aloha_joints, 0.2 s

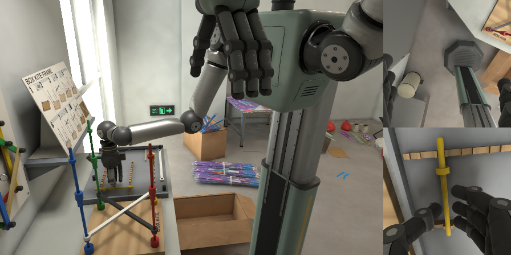R joints 16 5 2 76 52 -96 53, 521 -351 59, -2 1 -100, -33 -94 0, 12, tips 0 -16 145, 23 14 147, 0 14 147, -23 14 147. L joints 163 35 -138 112 -76 51 -122, 441 259 603, 0 0 -100, 0 -100 0, 126, tips 0 76 145, 23 -74 147, 0 -74 147, -23 -74 147. Torso joints 912. Base. Camera 657 570 670, -44 -81 -38, -88 47 2
[2.849, 0.613, -2.411, 1.955, -1.324, 0.898, -2.128, 1.00, 0.000, 0.076, 0.145, 0.023, -0.074, 0.147, 0.000, -0.074, 0.147, -0.023, -0.074, 0.147, 0.285, 0.092, 0.041, 1.330, 0.915, -1.675, 0.930, 0.09, 0.000, -0.016, 0.145, 0.023, 0.014, 0.147, 0.000, 0.014, 0.147, -0.023, 0.014, 0.147, 0.912, 0.000, 0.000, 0.000]

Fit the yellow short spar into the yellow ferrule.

[2.847, 0.612, -2.412, 1.953, -1.324, 0.898, -2.130, 1.00, 0.000, 0.076, 0.145, 0.023, -0.074, 0.147, 0.000, -0.074, 0.147, -0.023, -0.074, 0.147, 0.288, 0.087, 0.046, 1.320, 0.914, -1.663, 0.932, 0.10, 0.000, -0.015, 0.144, 0.023, 0.014, 0.147, 0.000, 0.014, 0.147, -0.023, 0.014, 0.147, 0.912, 0.000, 0.000, 0.000]
